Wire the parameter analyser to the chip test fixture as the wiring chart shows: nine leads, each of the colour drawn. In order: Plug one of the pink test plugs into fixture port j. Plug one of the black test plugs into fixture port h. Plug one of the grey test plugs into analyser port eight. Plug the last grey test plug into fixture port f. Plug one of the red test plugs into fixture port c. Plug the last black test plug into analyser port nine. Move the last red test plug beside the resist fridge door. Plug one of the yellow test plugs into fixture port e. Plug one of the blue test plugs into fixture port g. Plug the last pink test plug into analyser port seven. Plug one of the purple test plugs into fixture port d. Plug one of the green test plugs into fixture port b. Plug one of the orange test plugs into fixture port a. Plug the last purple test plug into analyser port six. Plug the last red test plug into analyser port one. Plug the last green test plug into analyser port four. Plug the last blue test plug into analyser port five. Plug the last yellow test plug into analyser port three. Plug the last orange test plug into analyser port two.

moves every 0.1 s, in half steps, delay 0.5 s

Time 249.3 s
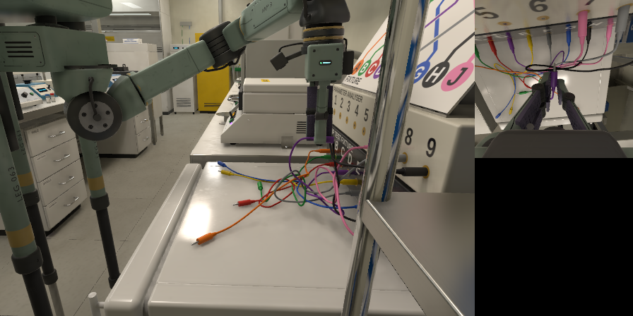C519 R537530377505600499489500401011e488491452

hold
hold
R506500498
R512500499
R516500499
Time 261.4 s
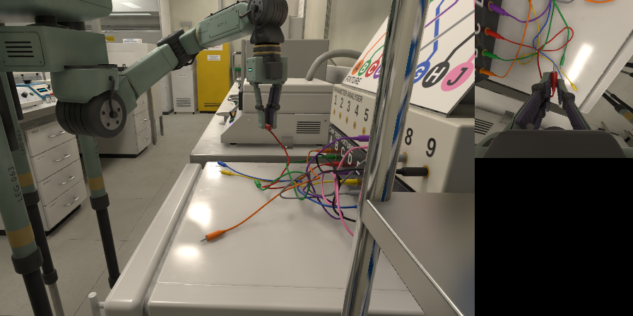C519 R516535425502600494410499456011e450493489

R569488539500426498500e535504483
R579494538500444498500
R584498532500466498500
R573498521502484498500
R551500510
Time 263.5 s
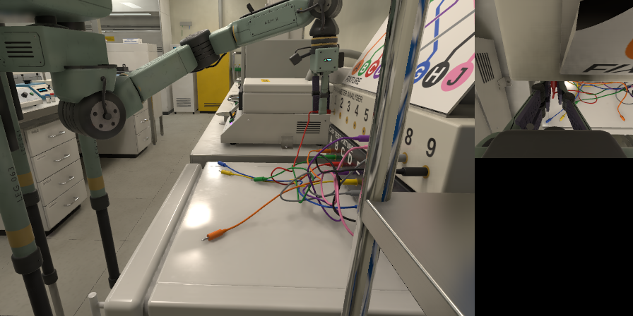C519 R554530443506600500497500400011e470494476

hold
R504502498
R498502498
hold
R498500500
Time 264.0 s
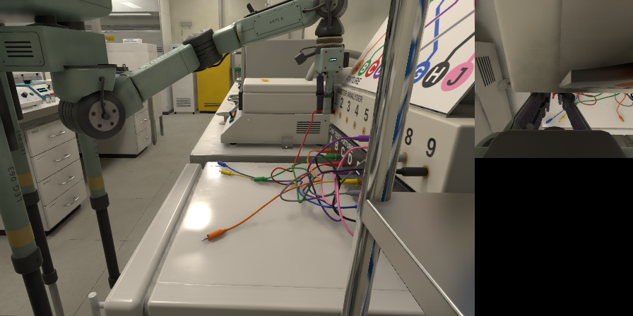C519 R556530443505600500497500400011e472493474

hold
hold
R498500498500502500510
hold
hold
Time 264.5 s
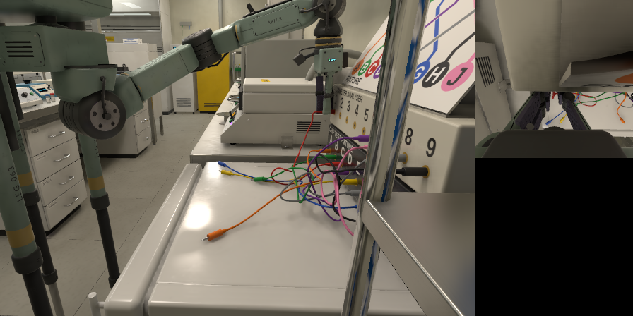C519 R556530443507600500497501400011e471493475

hold
R490494501
R470482500
R456478499500514500500
R450486494498540500500e466498526
R455498491498564500500e470510528
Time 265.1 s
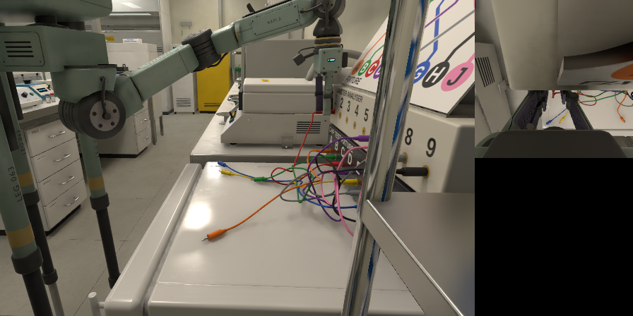C519 R556530443507600500496500400021e471493475

R463506489498574498500e480522527
R471510490498580498500e488528523
R475510492498582498500e495530520
R475510490498580500500e499532516
R473512490498582500500e501534514
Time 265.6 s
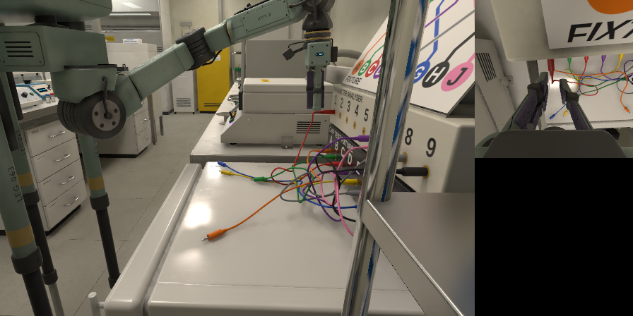C519 R548527442507600499484500401021e465492479

R475516488498582500500e497524510
R475516488498580500500e491506507
R473518486498582500500e493508508
R471516486498582500500e490496505
R471520486496582502500e494504506
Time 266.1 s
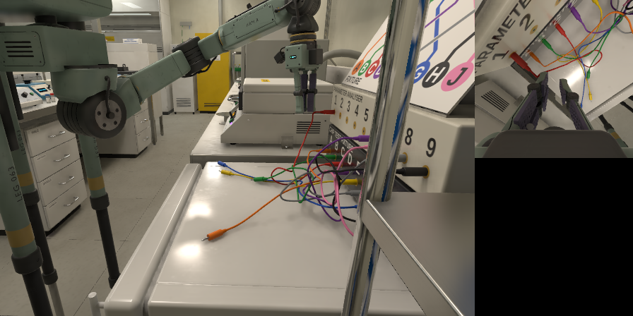C519 R540529440506600493424500435021e462499485

R471520486496582502500e496502504
R471522484496580502500e498502502
R471524484498580502500e496494500
R471524484498582502500e498494498
R471524484498582502500e504502498
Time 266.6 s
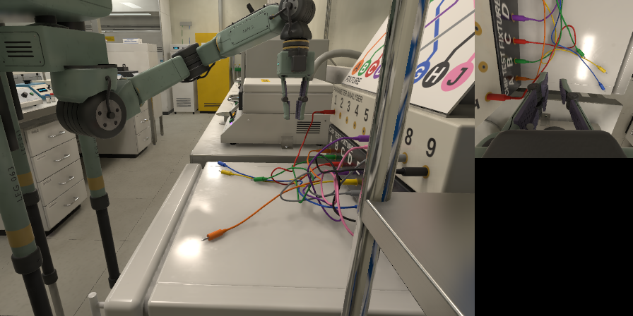C519 R533533436500599488400500503021e460502487

R471526484498580502500e502494496
R473526484498580502500e506500496
R473528484500582502500e510504495
R475528484500580504500e509496493
R475530484500580504500e508500495
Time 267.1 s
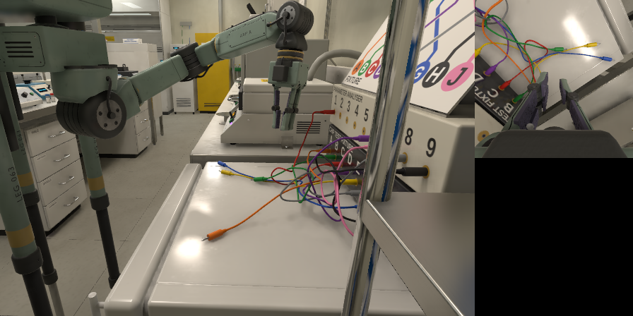C519 R525539432490599490427500569021e459502488

R473532484500580502500e512518499
R473540482500576502500e516530501
R473546482500566502500e508512499
R475548484502550502500e500494498
R481542489500526502500e498496500
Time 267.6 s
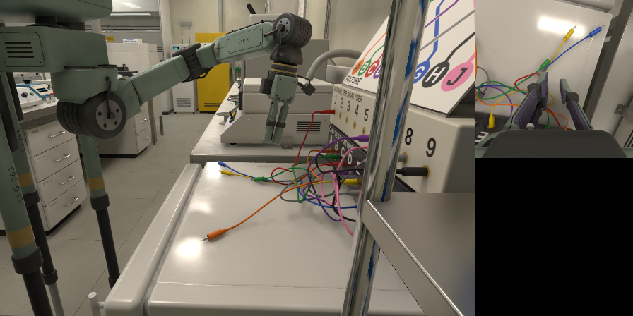C519 R518546428483599499492500600021e461502487

R488532493
R496516498500500500500
hold
hold
hold
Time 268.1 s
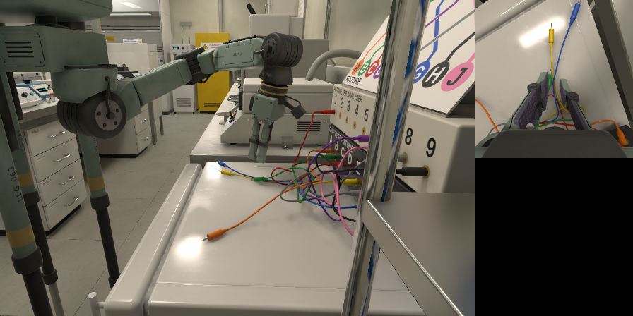C519 R512556424484598509549500587021e463504486

R504504496494502494497
R506510494491502485500
R506510494489502481500
R506506496489502481500
R504506496487502481500
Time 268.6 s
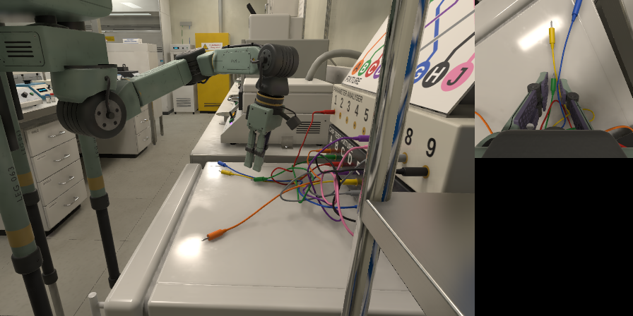C519 R510561423484598511555500584021e463505486

R504506496487502481500e464522525
R504506496487504481500
R504506496487504481500
R504506496487502481500
R502506498487502483500
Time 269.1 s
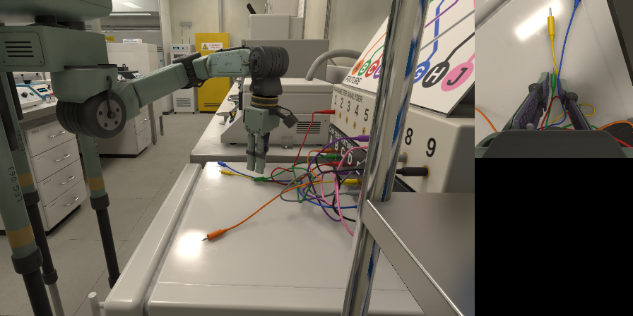C519 R511563422494600505556499583018e459509490

R504510496487502483500e465528517
R504514496489502483500
R506518494493502489500
R506522496
R504516496
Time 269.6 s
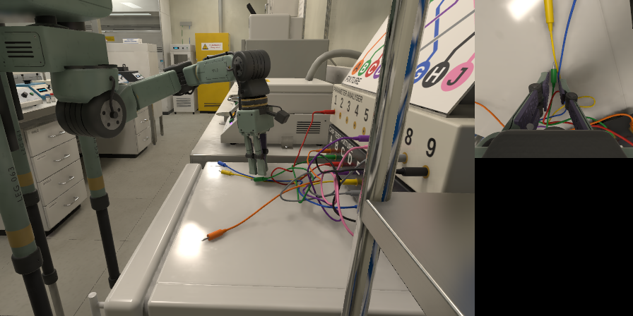C519 R512564421513599493558499582018e450516496

hold
R500500500
R500500502500500500482
hold
hold
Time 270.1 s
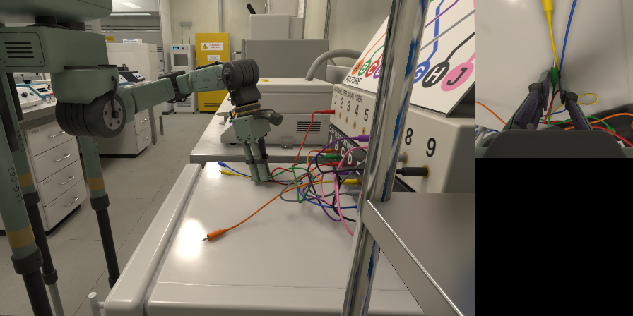C519 R514568420523596485559498581018e444522499

hold
hold
hold
hold
hold
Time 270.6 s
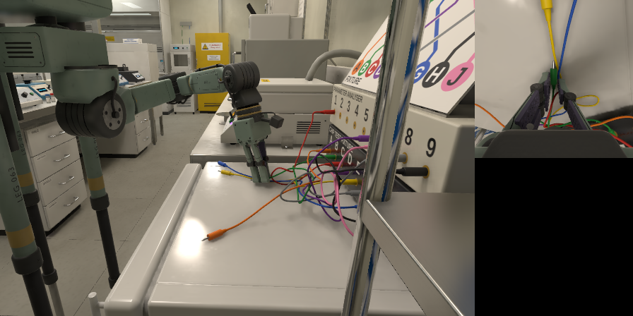C519 R514569420523596485559499581012e444523499

R494478498
R488454493502496500500
R489432489502482502500e509446491
R493422485502464504500e517424481
R499432486502444506500e524418474
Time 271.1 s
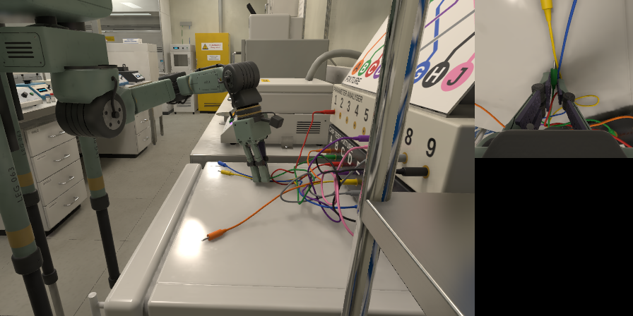C519 R514569420523596485559499581011e444523499

R503446486502428506500e529416466
R507462488502420506500e529422462
R509470491499420508500e537450465
R511474493499420508500e543470467
R511476493498420506500e537466465
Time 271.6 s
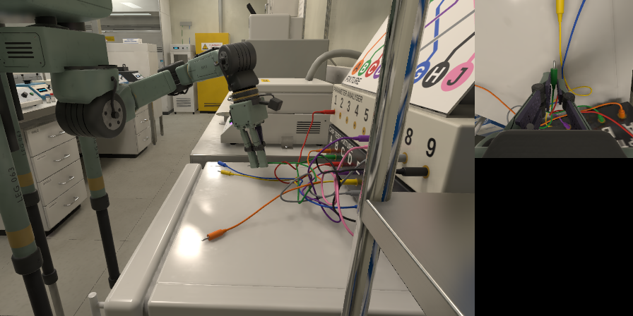C519 R512557418524597489548498588011e446513497

R513478491498422506500e539478467
R513478491498422506500e538486469
R515480491496420506500e528478470
R515480491496420504500e520472471
R515480489494420504500e526494478
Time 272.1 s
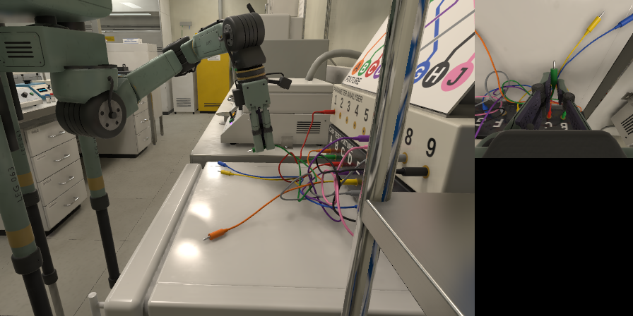C519 R513546415519598505482499598011e455497489

R519482489494420504500
R519484491492422501500
R521482491494420500500e517500485
R521484489492422499500e519506487
R523488490492420499500e511492487
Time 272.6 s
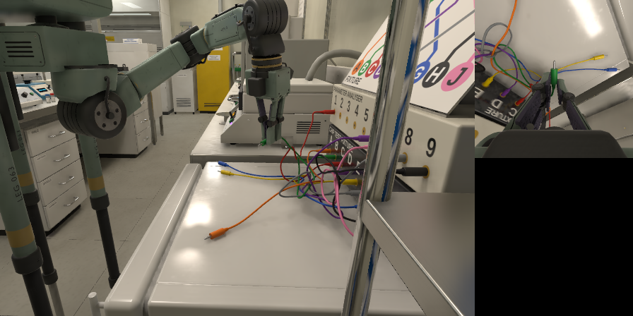C519 R517540413508599511422499563011e462491480

R523488490492420497500e511500491
R521486489494422496500e511506493
R523490492494420496500
R527490492494420496500e510504495
R527490492494420494500e511502493
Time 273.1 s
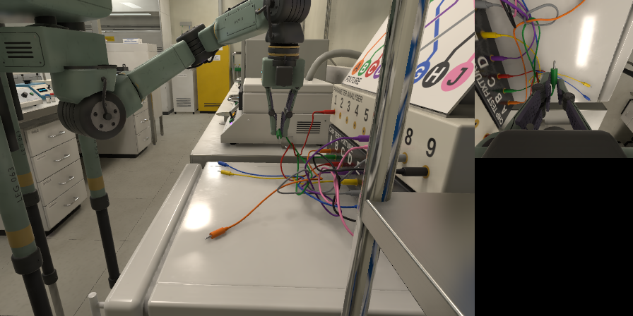C519 R522536410499600507400499496011e468491476

R529490490496420494500e513506493
R533490490496420494500e515504487
R539492489496424494500e513492481
R553494488498438494500
R565492489500456494500e535500462
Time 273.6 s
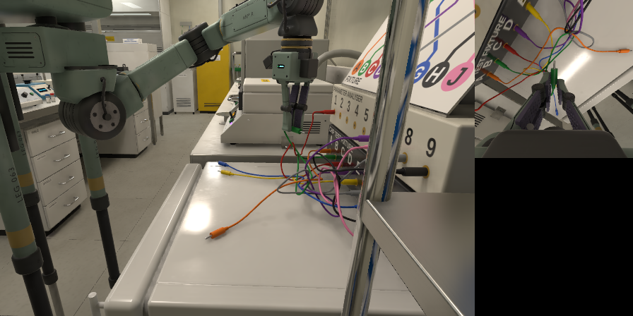C519 R528533408499600500427500431011e470490474

R563496491500476496500e543522467
R546502495e534524476
R524502498
hold
hold
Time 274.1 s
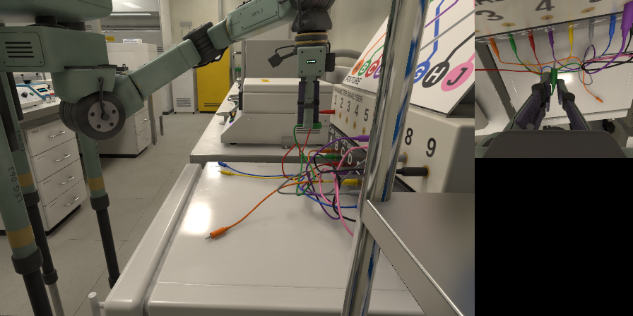C519 R538531405505600499486500401011e474489469

hold
hold
hold
hold
R506500498
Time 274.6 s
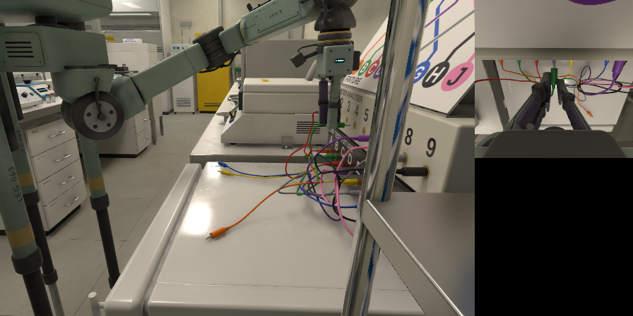C519 R548530403506600500497500400011e481493464

R512500499
R514500499
R512500499
R510500501
R508500501
